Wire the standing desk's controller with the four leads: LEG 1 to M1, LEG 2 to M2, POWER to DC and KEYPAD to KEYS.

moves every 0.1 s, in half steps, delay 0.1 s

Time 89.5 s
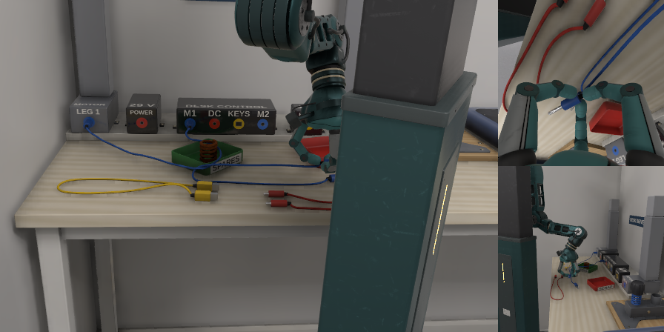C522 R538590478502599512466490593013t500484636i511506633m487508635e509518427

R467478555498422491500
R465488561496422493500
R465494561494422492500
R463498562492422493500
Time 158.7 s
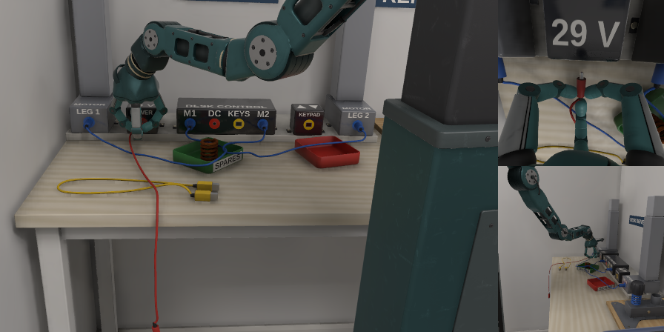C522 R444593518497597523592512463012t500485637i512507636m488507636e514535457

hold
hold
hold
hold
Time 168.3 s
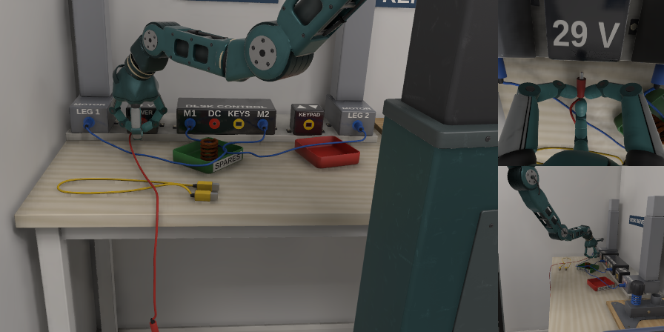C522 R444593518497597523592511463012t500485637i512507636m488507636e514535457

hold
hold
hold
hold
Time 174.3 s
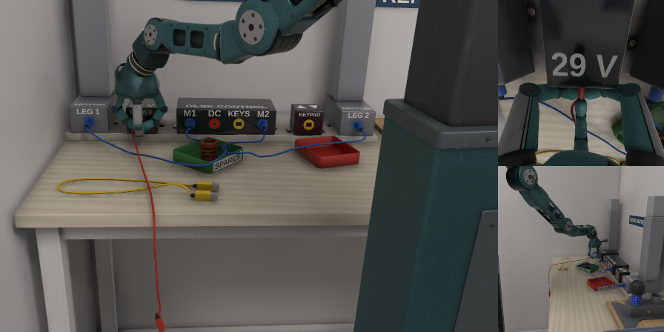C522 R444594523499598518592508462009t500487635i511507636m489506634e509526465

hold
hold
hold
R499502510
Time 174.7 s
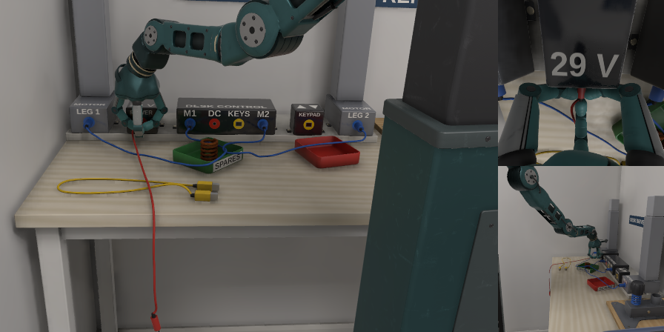C522 R444594523499598518592508462009t500487635i511507635m490506634e510527464

hold
R497502510
R499502510
R499502512t500519486i475486476m523487479
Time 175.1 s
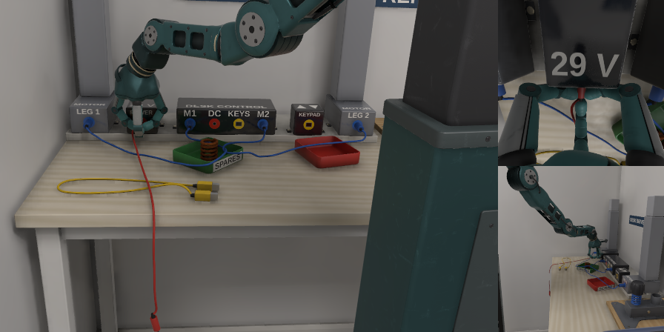C522 R444594523499598518592508462009t500487635i511507635m490506634e510527464

R497502516502500501500t500520485i474485475m524486477
R496500520
R496500522504500499500i474485474
R495500526506500500500
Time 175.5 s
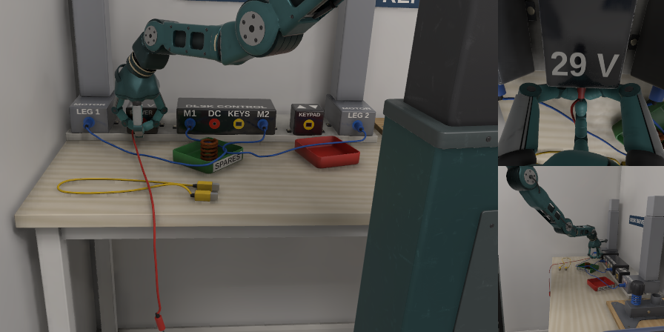C522 R444594523499598518592508462008t500487635i511506635m490506634e510526465

R493500529506500502500
R492498533506500502500
R493498538
R494498542
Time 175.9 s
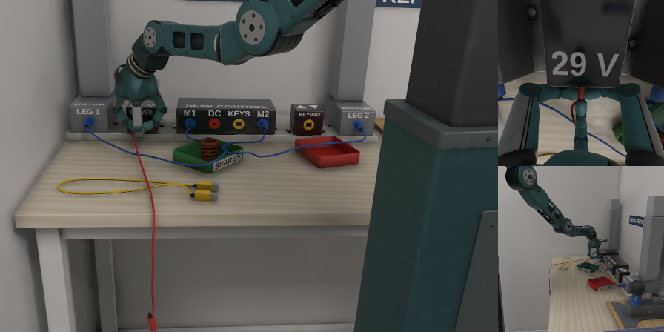C522 R444594523499598521592509463009t500488634i511507635m490506633e509526464

R493496546504500501500
R495510509498500499500 B500500500
hold
R497510512
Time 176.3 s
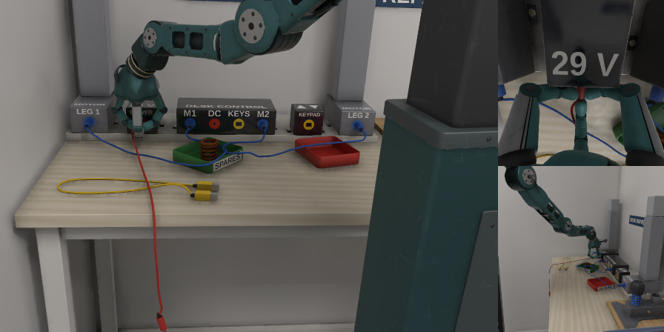C522 R444595523499598521592509462008t500488634i511507635m490506633e510527464

hold
hold
R496508513
hold
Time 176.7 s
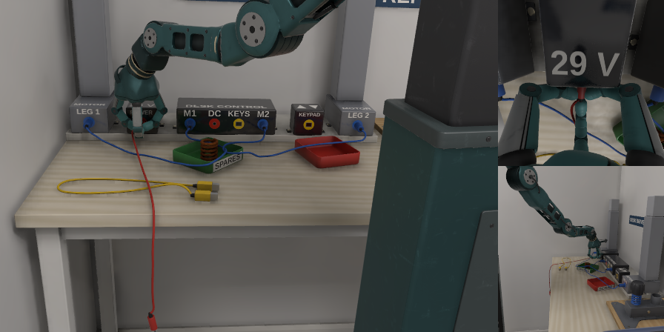C522 R444595523499598520592509462008t500488634i511507634m490506633e510527464

hold
hold
hold
hold
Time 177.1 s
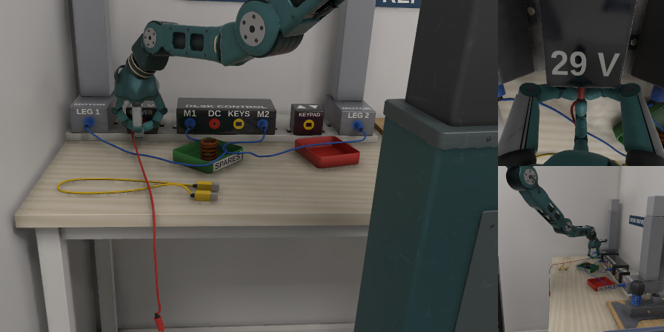C522 R444595523499598520592509462008t500488634i511507634m490506633e510527464

hold
hold
R497508512
hold
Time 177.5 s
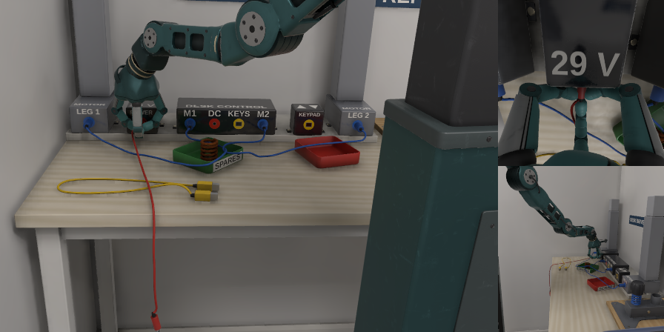C522 R444595523499598520592509462008t500488634i511507634m490506633e510527464

hold
hold
hold
R497508503
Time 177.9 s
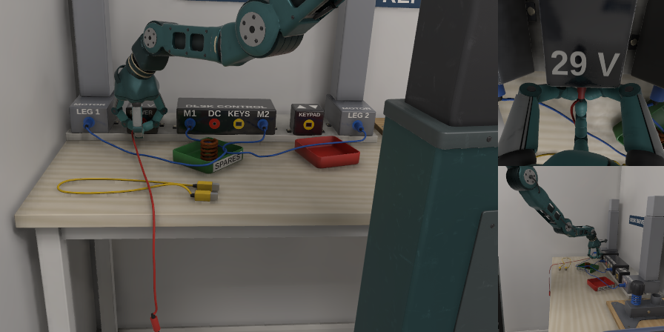C522 R444595523499598520592509462008t500488634i511507634m490506633e510527464

R499508498t500519485i475485476m523487479
R497508497t500513490i481489483m517490486
R499508498t500502498i494497496m503498498
Rt500493501i505503501m493504503
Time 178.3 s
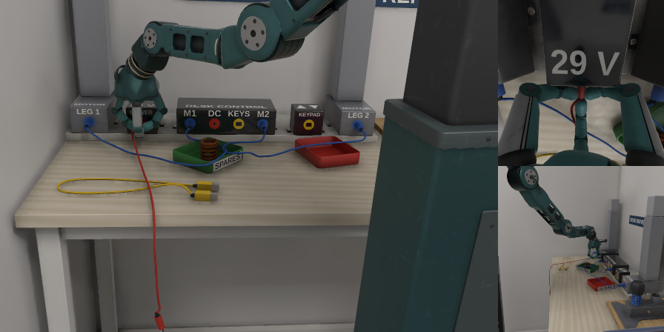C522 R444595523499598520592509462008t500487635i511507635m491505633e510528463

Rt500492502i507504502m491505504
Rt500492502i507504502m490505504
Rt500496501m494503502
Rt500499500i501501500m499501500
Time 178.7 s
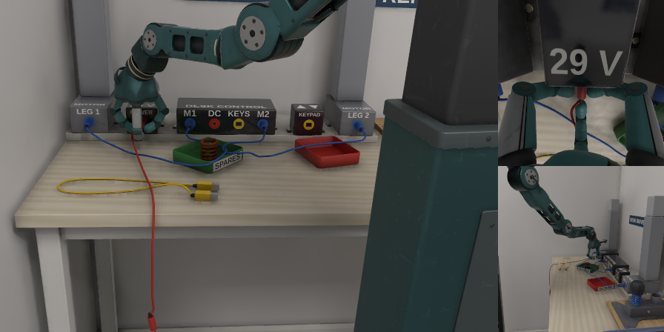C522 R444596523499598520592508462026t500478636i518510636m482511637e510528463

Rt500501500
hold
hold
hold
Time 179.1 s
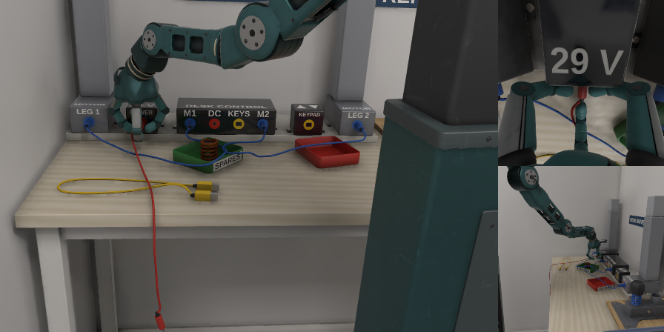C522 R444595523499598520592508463026t500479637i519511636m481511637e510528463

hold
hold
R501482490t500495500i504502500m496502500
R502466480500498500500
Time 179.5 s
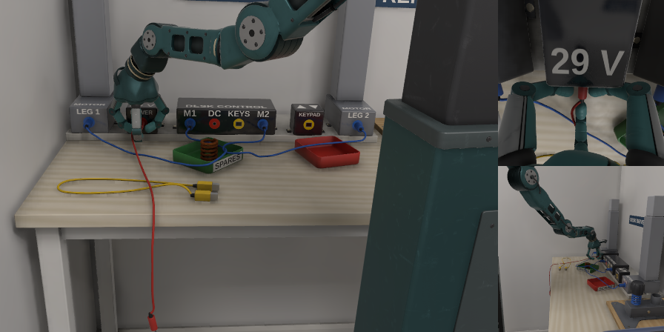C522 R444595523499598520592508462026t500479637i519511636m481511637e511529462

R506462464505484497500
R513464448510466495500t500499500
R519466428514450489500
R522468413517438486500
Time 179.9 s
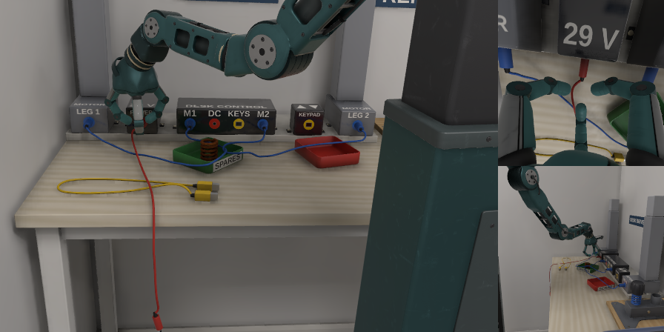C522 R446587513498597525598508480035t500474637i522513636m478513637e517538454

R523478400520430483500
R525490395521428479500
R526500391522428475500
R524504390522430473500
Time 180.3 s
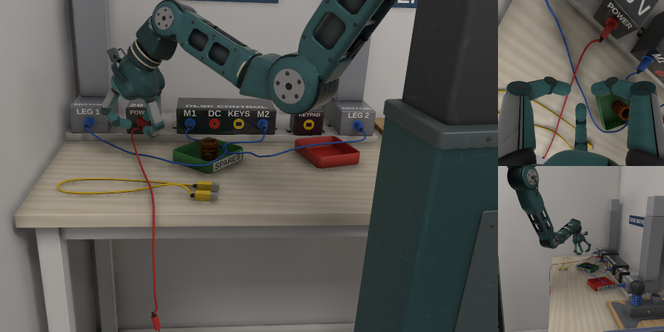C522 R451582492494592538595493531035t500474637i522513636m478513637e526547441

R524506390523432471500
R525506393524432468500
R526506391525432466500
R524506390525436464500
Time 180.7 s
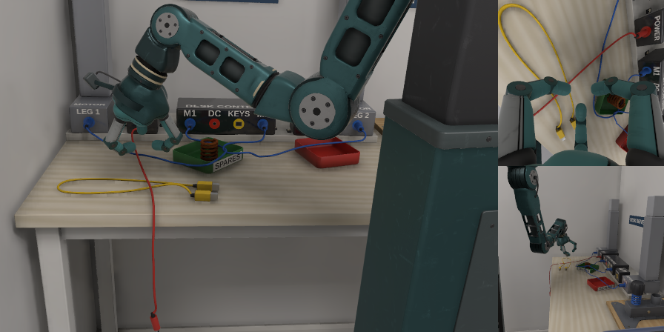C522 R457583468490585551563465570035t500474637i522513636m478513637e533551430

R523506392526438460500
R523508394526440460500
R521518406524446461500
R517528420520456466500
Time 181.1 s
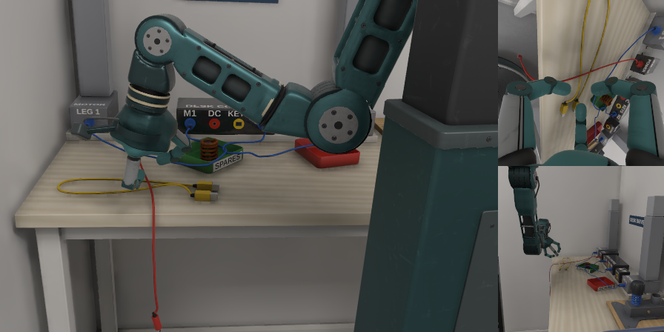C522 R462584445487577563513439578035t500474637i522513636m478513637e534552422

R514542431513474479500
R511556443507490490500
R509570457
R503578468501500498500
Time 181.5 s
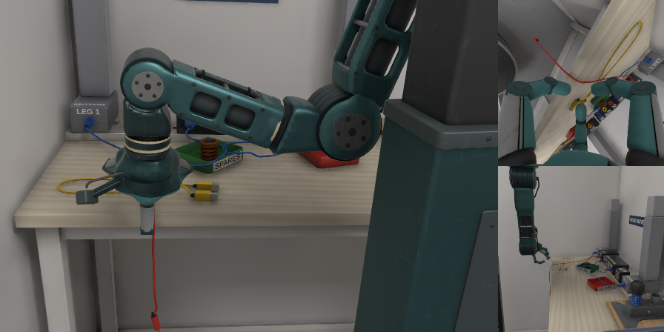C522 R465595431486572568491431572035t500474637i522513636m478513637e535552418

R500582477501498498500
R499584483502498499500
R500584487
R501578490501500498500
